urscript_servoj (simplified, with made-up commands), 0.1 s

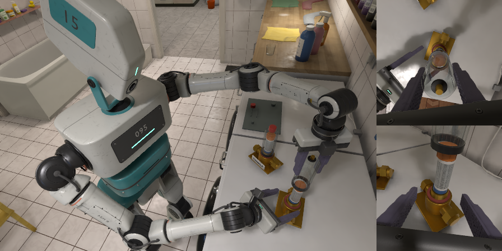R joints 37 -8 -38 71 -133 50 -33, 572 209 919, 37 80 -47, 91 -42 0, 87. L joints 101 28 -84 56 -88 105 159, 592 251 1088, 0 0 -100, 75 66 0, 53. Torso joints 388. Base. Camera 602 -267 1702, -50 53 -69, 78 62 -10
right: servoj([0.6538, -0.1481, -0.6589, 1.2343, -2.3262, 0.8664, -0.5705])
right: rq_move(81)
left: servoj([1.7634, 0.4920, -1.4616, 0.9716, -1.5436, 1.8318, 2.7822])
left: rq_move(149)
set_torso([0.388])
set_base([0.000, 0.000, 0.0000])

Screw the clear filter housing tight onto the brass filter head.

left: servoj([1.7378, 0.5056, -1.4660, 0.9980, -1.5491, 1.8061, 2.8883])
left: rq_move(175)
set_base([0.000, 0.000, -0.0001])
